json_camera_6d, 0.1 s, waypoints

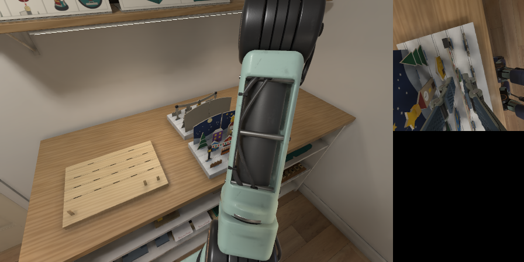R 206 13 762, 2 73 69, 46 60 -65, 18. Base. Head -27 43. Camera 636, 0 -73 -68
{"arm": {"position": [0.206, 0.013, 0.762], "rotation": [0.890, -0.325, 0.320, 0.456, 0.605, -0.653], "gripper": 0.018}, "base": [0.000, 0.000, 0.000], "head": [-0.469, 0.746]}

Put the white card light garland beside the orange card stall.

{"arm": {"position": [0.206, -0.008, 0.743], "rotation": [0.890, -0.324, 0.320, 0.455, 0.605, -0.653], "gripper": 0.018}, "base": [0.000, 0.000, 0.000], "head": [-0.466, 0.745]}
